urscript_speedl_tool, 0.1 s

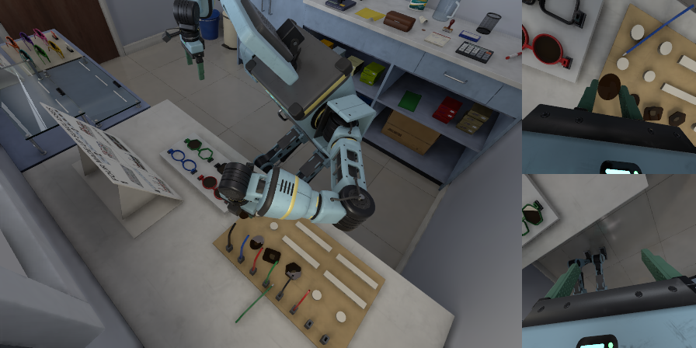R -227 589 960, 0 100 0, -52 0 86, 110. L -6 717 395, 12 98 15, 85 -2 -52, 38. Base. Camera 793, 5 80 60, 100 -6 0

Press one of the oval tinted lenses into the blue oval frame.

speedl(in_tool([0.000, 0.000, 0.000, 0.00, 0.00, 0.00]), a=5) # right
rq_move(0) # right
speedl(in_tool([0.079, -0.223, 0.007, 0.11, -0.12, -0.87]), a=5) # left
rq_move(178) # left
set_base([0.000, 0.000, 0.00])
